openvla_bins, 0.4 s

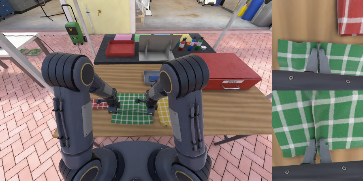R 94 163 737, 0 62 79, 5 -78 62, 8. L -151 155 743, 0 62 79, 5 -79 62, 3. Base. Head 0 52. Camera 692, 0 -62 -78

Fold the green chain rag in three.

127 128 129 128 128 128 10 128 129 128 128 127 128 0 128 128 128 128 128
